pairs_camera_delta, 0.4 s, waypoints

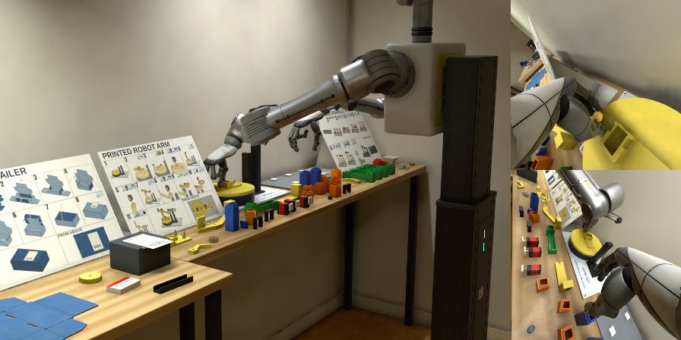R 189 -85 2527, 0 98 19, -99 3 -11, 53, tips 13 16 134, 26 85 136, 7 85 136, -11 44 71. L -141 52 2385, 1 98 20, 84 -11 53, 20, tips 16 -34 133, 25 -70 135, 7 -71 135, -11 -44 69. Base. Camera 604, 0 -98 -20

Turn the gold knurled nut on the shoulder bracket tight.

R: position x=+0 y=-1 z=-1 grip=+1 thumb thumb_x=+0 thumb_y=+0 thumb_z=+0 index index_x=+0 index_y=+1 index_z=+0 middle middle_x=+0 middle_y=+1 middle_z=+0 ring ring_x=+0 ring_y=+0 ring_z=-1 | L: position x=+0 y=+0 z=-1 rotation rx=+0.3 ry=+43.8 rz=+8.7 grip=-16 thumb thumb_x=+1 thumb_y=-13 thumb_z=-3 index index_x=-1 index_y=+8 index_z=-2 middle middle_x=-1 middle_y=+8 middle_z=-3 ring ring_x=+0 ring_y=+0 ring_z=-4 | base forward=+0 left=+0 turn_left=+0.0
